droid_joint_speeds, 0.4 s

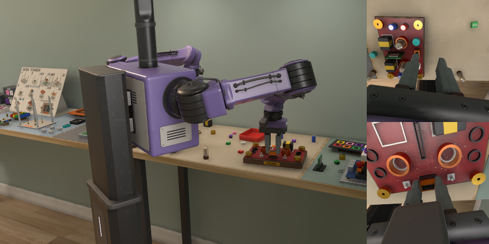R joints 104 32 62 101 -58 -81 52, 487 -107 59, 0 0 -100, 59 -81 0, 27. L joints 100 80 89 130 -43 -118 -71, 385 289 182, 0 0 -100, 32 -95 0, 32. Torso joints 722. Base. Camera -509 -1185 600, 48 83 -28, 86 -51 -5

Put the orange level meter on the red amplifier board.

[-0.03, -0.01, -0.01, -0.01, -0.03, 0.03, -0.01, 1.00, 0.00, 0.00, 0.00, 0.00, 0.00, 0.00, 0.00, 0.66, 0.000, 0.000, 0.000, 0.000]
